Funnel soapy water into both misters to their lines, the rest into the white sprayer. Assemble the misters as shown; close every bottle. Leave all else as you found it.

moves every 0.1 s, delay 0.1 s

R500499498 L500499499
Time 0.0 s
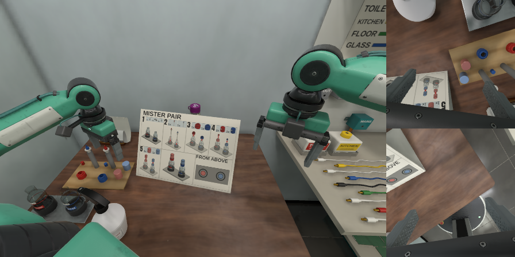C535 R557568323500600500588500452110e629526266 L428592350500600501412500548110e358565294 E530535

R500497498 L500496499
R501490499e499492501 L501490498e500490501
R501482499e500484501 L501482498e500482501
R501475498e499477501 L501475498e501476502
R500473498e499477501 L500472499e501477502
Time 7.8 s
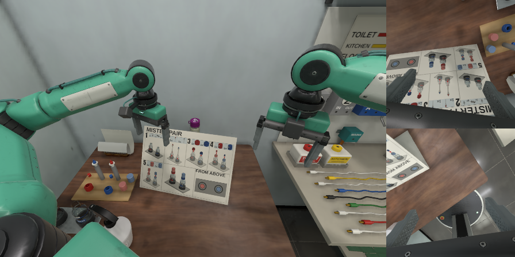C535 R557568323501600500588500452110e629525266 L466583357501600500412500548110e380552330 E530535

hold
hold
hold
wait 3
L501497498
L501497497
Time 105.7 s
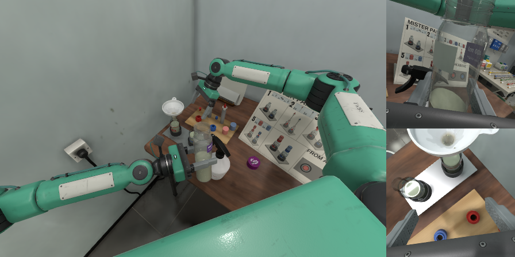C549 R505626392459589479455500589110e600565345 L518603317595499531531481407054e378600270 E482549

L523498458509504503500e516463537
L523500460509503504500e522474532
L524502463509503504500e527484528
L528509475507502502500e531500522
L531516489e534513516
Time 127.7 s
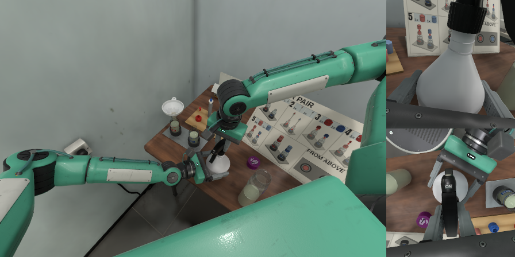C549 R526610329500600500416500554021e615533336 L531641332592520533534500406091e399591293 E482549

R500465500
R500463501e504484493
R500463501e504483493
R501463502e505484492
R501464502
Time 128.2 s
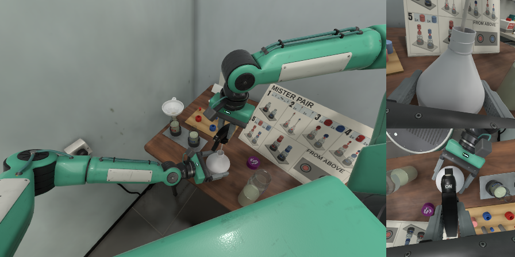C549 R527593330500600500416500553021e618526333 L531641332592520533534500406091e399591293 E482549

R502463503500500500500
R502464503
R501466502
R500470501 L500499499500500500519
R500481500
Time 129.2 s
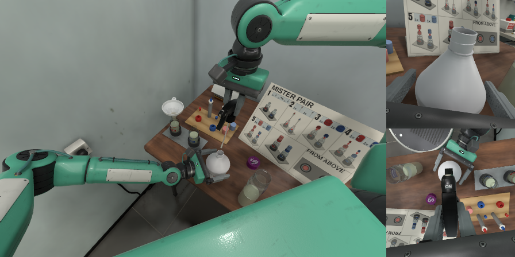C549 R528572332500600500416500553021e620518328 L530641331592520533534500406110e398591293 E482549

L463491486e467489485
L462490486e466488483
L462490486e467484483
L461490485e469480484
Re499497500 L457490484e468473484
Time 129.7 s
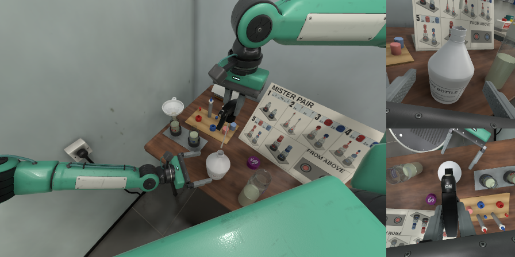C549 R528572332500600500415500553021e621519328 L512637325592520533534500406110e383585285 E482549

L453489484e468467483
L454486491500498500500e472463485
L459484502499496501500e478465487
L468481521498493503500e484473489
L475478537498491504500
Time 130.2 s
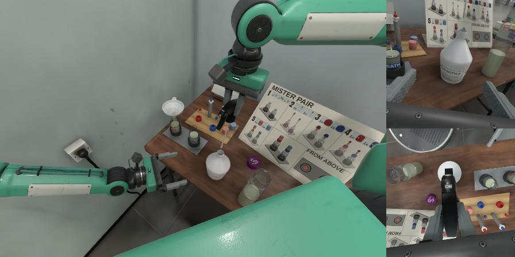C549 R528572332500600500415500553021e621518328 L489630321590521537538499407110e367569276 E482549

L478476546498489505500
L479476549497488505500e494487496
L479476548497488504500e501475506
L479475548498488504500e507462514
Re498500501 L479476548498488505500e511457516
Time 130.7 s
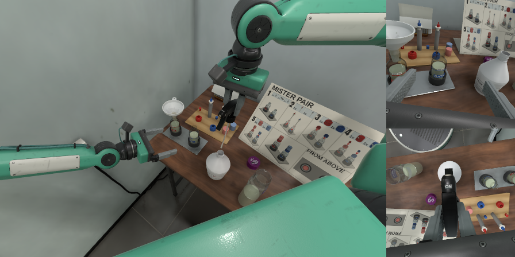C549 R528572332500600500415500553021e621518328 L477619346580530552555499417110e363559273 E482549

L478476549497488505500e516452518
L477476548497488505500e519453517
L478476545498488505500e519459514
L486484528499492503500
hold
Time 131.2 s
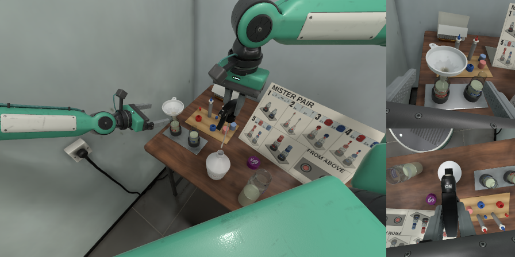C549 R528571332500600500415500553021e621517328 L465607370564539566571500430110e370536281 E482549

hold
L500499498500500500500
hold
L502500500
L510503506
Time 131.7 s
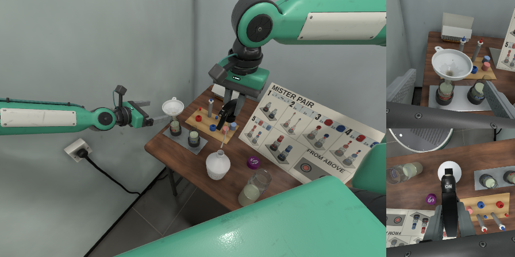C549 R528571332500600500415500553021e621518328 L465606371564540566572500431110e372533282 E482549

L518506513501499501500
L522508517
L522509518
L520510517
L518510516
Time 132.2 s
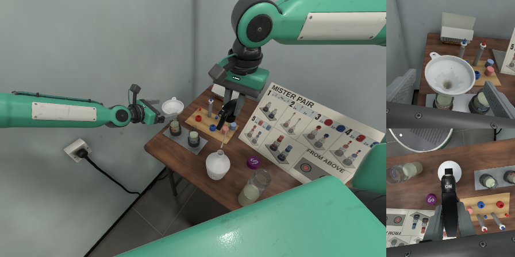C549 R528571332500600500416500553021e621517328 L474610379563540567572501431110e381535290 E482549

L515509515
L512507512
L507503507
L503501502
hold
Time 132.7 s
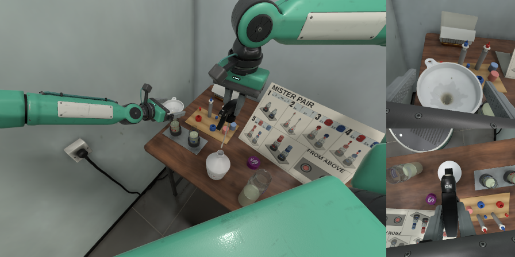C549 R528571332500600500415500553021e621517327 L481614386563540567573501431110e388540296 E482549

hold
L500499499500500500497
hold
L500498499500500500497
hold
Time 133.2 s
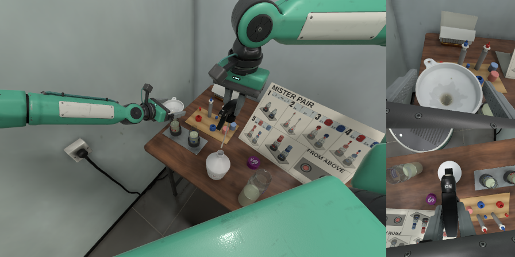C549 R528571332500600500415500553021e621517328 L481615386563540567573501431104e389541297 E482549

L499499498500500500497
hold
L499499499500500500497
hold
L500499499501500500497
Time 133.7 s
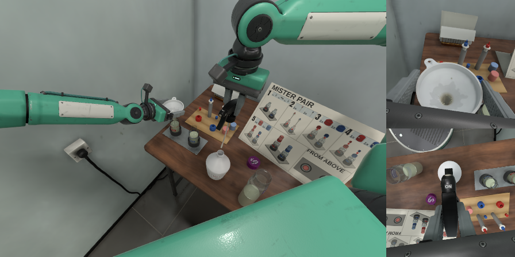C549 R528571332500600500415500553021e621517328 L481615386563540567573501431098e389540297 E482549

L500499498
L500499498500500500497
hold
L500498499
L500493499500497500497
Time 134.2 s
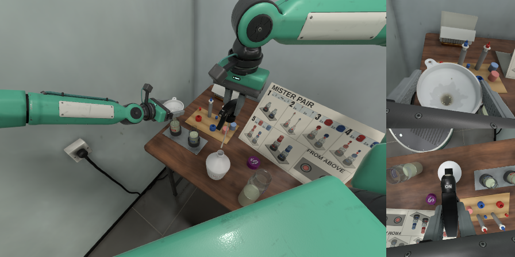C549 R528571332500600500415500553021e621517328 L481615386563540567573501431093e389540297 E482549

L499488499500494500500
L499481498500497500500
L499477498500501500500
L498474499500503500497
L499475498500504500500
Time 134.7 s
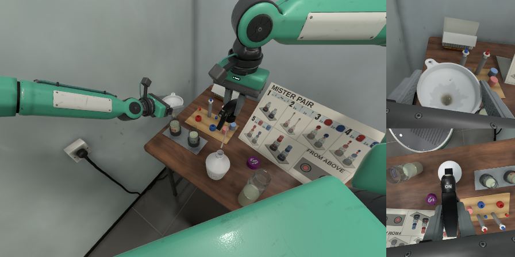C549 R528571332500600500415500553021e621518328 L481607386560540569575501434092e391531297 E482549

L501484498
L500493499
hold
hold
hold
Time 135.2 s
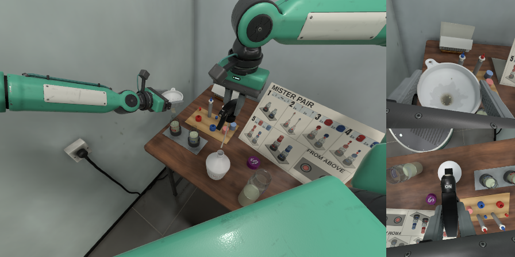C549 R528571332500600500415500553021e621517328 L481602386562540567573501431091e389529295 E482549

hold
hold
L499499498
hold
hold
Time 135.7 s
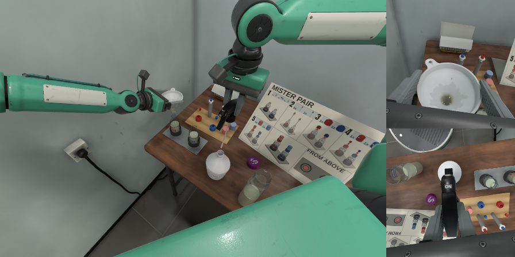C549 R528571332500600500415500553021e621517328 L481602386562540567573501431091e389529295 E482549

hold
R509499517 L511502479495506509500
R518499536 L521506460489512517500
R526500545 L527507450486515522500
R526500546e510510495 L527509449486516523500
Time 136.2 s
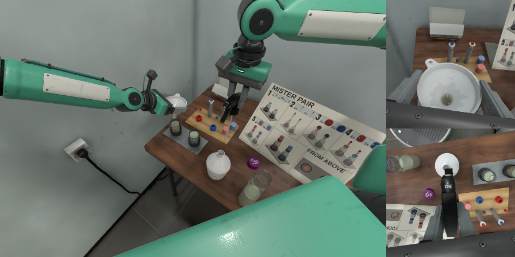C549 R533571342500600499415500553021e624520327 L487603376562555555564504424091e396518295 E482549

R524500546e506507497 L524509449486516523500
R520499542e503505499 L522509449485515522500e549468500
R512499526 L521507449485515522500e543479500
R504498510 L520506454487514520500e539487501
L513503469492509513500e526494502
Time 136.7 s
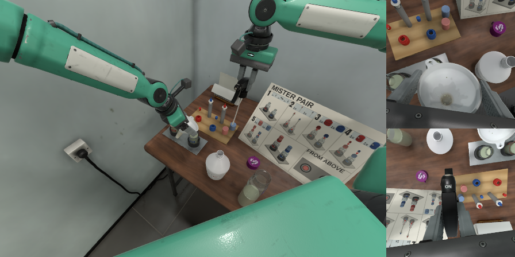C549 R542572361500600499415500553021e627524325 L500609350544587521539502408091e421497295 E482549

R499498498
L499499497499501501500
hold
hold
hold
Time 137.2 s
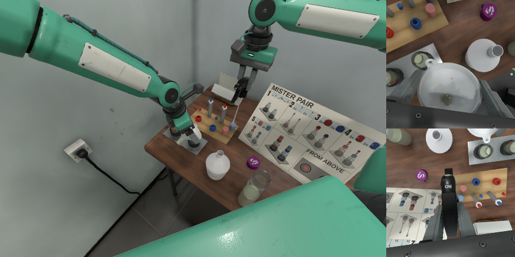C549 R542572361500600500415500553021e627525325 L503610345538591513533500406091e428495295 E482549

hold
R499498498 L500499499
L501499499
hold
R499499498 L500499499
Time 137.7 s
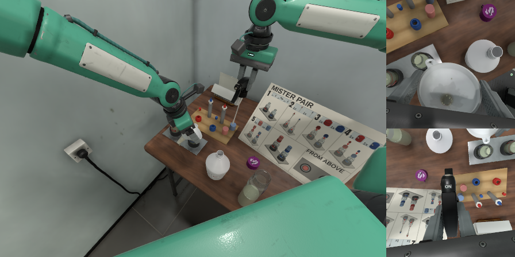C549 R542572361500600500415500553021e627525325 L503610345538591513533500406091e428495295 E482549

hold
hold
L515494492501500497500
L531489486502500494500
L539487482503500493500
